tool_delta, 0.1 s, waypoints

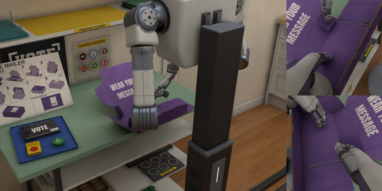R 149 881 1624, 37 88 -30, -93 37 -4, 29, tips 55 104 74, 26 141 100, 8 155 100, -18 145 98, -40 122 86. L 8 919 1431, 2 98 -22, 20 -22 -95, 96, tips 19 21 118, 21 -114 119, 4 -115 120, -12 -116 116, -28 -112 97. Base. Camera 1766, 0 47 88, 100 0 0

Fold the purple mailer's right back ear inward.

R493488497500498494501t501501500i501503496m498500499r500499501l500499500 L503502508495501502500t501500500i500500500m506498501r500500500l500500500 B500500500
